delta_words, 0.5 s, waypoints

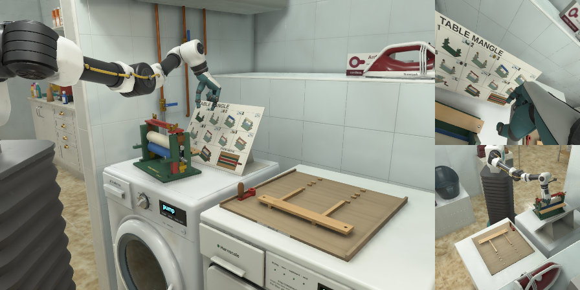R -51 176 1281, -21 97 -11, 85 23 48, 30, tips 15 16 124, 15 79 125, 6 43 74, -10 40 66, -22 39 60. Base. Camera 1306, -1 26 97, 100 2 0

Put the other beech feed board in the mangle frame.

R left 1 open 1t499501500m500500499r500500500l500500500 B428439387
